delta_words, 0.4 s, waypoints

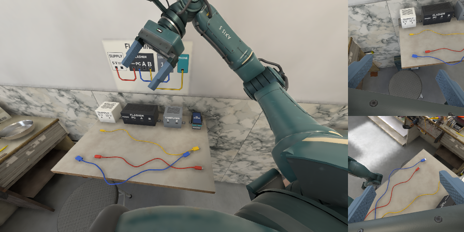R -92 104 310, -63 68 -39, -70 -26 67, 110. L -447 139 72, 10 61 78, 90 28 -33, 110. Base. Head -25 39. Camera 440, 0 63 78, 100 0 0

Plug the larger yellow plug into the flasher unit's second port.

R right 0 L right 45 down 57 away 127 tipnear 2 cw 9 tipright 10 B500500500
